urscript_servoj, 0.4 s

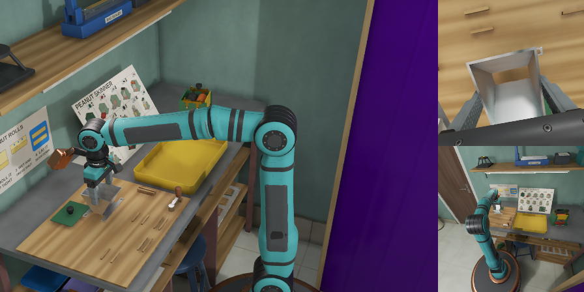R joints -85 -1 103 0 78 11, 113 584 116, 0 0 -100, -96 29 0, 81. Base. Camera -1182 162 1146, 84 3 -54, 5 -100 2
servoj([-1.4809, -0.0113, 1.7992, 0.0036, 1.3543, 0.1992])
rq_move(67)
set_base([0.000, 0.000, 0.0000])

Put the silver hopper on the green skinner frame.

servoj([-1.2713, -0.0846, 1.8103, 0.0034, 1.4163, -0.0316])
rq_move(89)
set_base([0.000, 0.000, 0.0001])
